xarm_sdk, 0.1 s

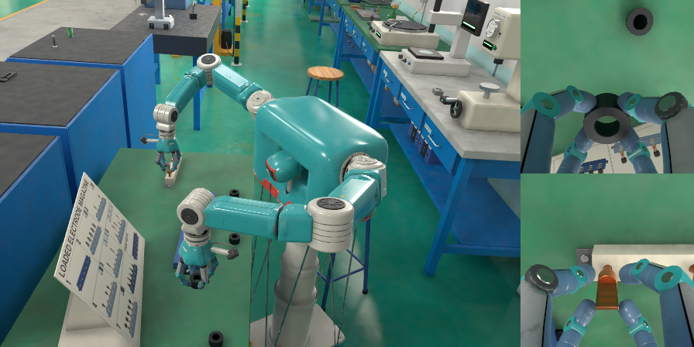R 345 -438 75, -1 1 -100, -97 -25 0, 32, tips 0 -22 123, 22 0 123, 0 23 123, -23 0 123. L 513 239 154, 0 -1 -100, 0 100 -1, 29, tips 0 21 123, 21 0 122, 0 -22 123, -21 0 123. Base. Camera 820 982 936, -46 -73 -51, -87 50 7
right.set_servo_cartesian([344.8, -438.2, 75.5, 179.8, 0.9, -75.4])
right.set_gripper_position(213)
right.move_thumb(0.0, -22.3, 123.2)
right.move_index(22.3, 0.0, 122.8)
right.move_middle(0.0, 22.7, 122.8)
right.move_ring(-22.8, 0.0, 123.3)
left.set_servo_cartesian([512.8, 238.6, 154.4, -179.5, 0.0, -179.7])
left.set_gripper_position(196)
left.move_thumb(0.0, 20.6, 122.9)
left.move_index(21.3, 0.0, 122.1)
left.move_middle(0.0, -21.9, 122.8)
left.move_ring(-21.3, 0.0, 123.0)
base.move(0.0, 0.0, 0.0)

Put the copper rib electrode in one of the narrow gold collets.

right.set_servo_cartesian([344.2, -438.1, 59.2, 179.9, 0.9, -75.4])
right.set_gripper_position(214)
right.move_index(22.8, 0.0, 122.4)
right.move_middle(0.0, 22.0, 122.3)
right.move_ring(-22.7, 0.0, 123.4)
left.set_servo_cartesian([512.7, 238.5, 154.7, -179.5, 0.0, -179.7])
left.set_gripper_position(97)
left.move_thumb(-1.0, 1.6, 112.9)
left.move_index(-0.7, 0.0, 110.1)
left.move_middle(-6.0, 4.1, 108.4)
left.move_ring(7.6, -1.0, 106.0)
